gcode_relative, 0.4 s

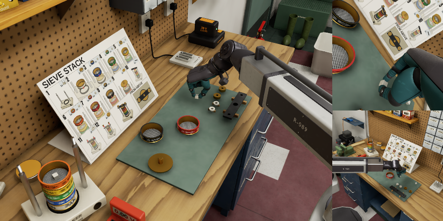R 644 -287 80, 5 -14 -99, 93 37 -1, 0, tips 16 35 122, 16 58 122, 7 32 70, -8 29 64, -17 31 56. Base. Camera 166 541 794, 46 -62 -64, -80 -60 0

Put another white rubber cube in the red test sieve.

G91 G1 X-28.9 Y72.3 Z-10.6 A0.0 B0.0 C8.8 S0.0
